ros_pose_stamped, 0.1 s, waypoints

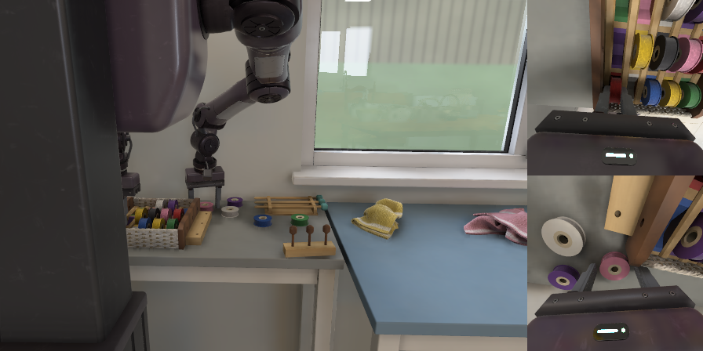R 602 -49 17, 16 6 -98, -32 95 0, 68. L 381 132 53, 0 0 -100, -2 -100 0, 18. Camera -468 -228 411, 96 0 -27, 0 -100 1
right_pose: {position: {x: 0.6016, y: -0.0487, z: 0.0165}, orientation: {x: -0.164, y: 0.983, z: 0.014, w: 0.086}}
right_gripper: {position: 0.0684}
left_pose: {position: {x: 0.3808, y: 0.1323, z: 0.0529}, orientation: {x: 1.000, y: -0.009, z: 0.000, w: 0.000}}
left_gripper: {position: 0.0175}

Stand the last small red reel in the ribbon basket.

right_pose: {position: {x: 0.6014, y: -0.0487, z: 0.0158}, orientation: {x: -0.168, y: 0.982, z: 0.013, w: 0.087}}
left_pose: {position: {x: 0.3803, y: 0.1325, z: 0.0511}, orientation: {x: 1.000, y: -0.008, z: 0.000, w: 0.001}}
left_gripper: {position: 0.0004}
